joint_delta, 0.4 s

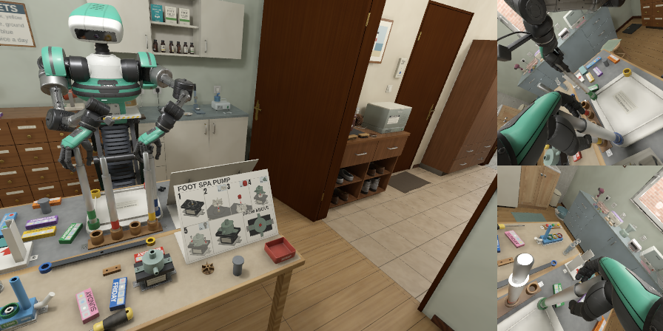R joints 45 0 -30 77 -19 -113 77, 563 -140 315, 0 -1 -100, 46 -89 1, 41, tips 15 19 124, 24 74 126, 6 75 125, -9 40 66, -22 40 59. L joints 78 27 -80 54 113 -73 -71, 569 100 313, 0 0 -100, 2 100 0, 40, tips 15 -19 124, 24 -74 125, 6 -75 125, -10 -40 66, -21 -39 60. Torso joints 416. Base. Camera 1572 -29 772, -77 46 -44, 48 87 8

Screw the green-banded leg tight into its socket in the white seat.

R458553497596567572359501t500500500i500499500m500500500r499500500l500500500 L499499500497501499498501t500500500i500501500m500500500r500500500l500500500 T501 B500500500
